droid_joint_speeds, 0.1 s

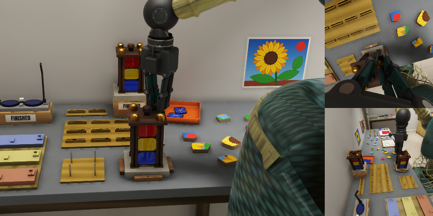R joints 136 4 61 103 135 64 112, 583 193 974, 0 1 -100, -60 -80 0, 17. Torso joints 482. Base. Camera -481 383 1426, 90 -17 -40, -17 -98 3

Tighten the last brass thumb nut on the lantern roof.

[0.22, -0.14, -0.26, 0.00, 0.32, -0.20, 1.07, 0.93, 0.002, 0.000, 0.000, 0.00]
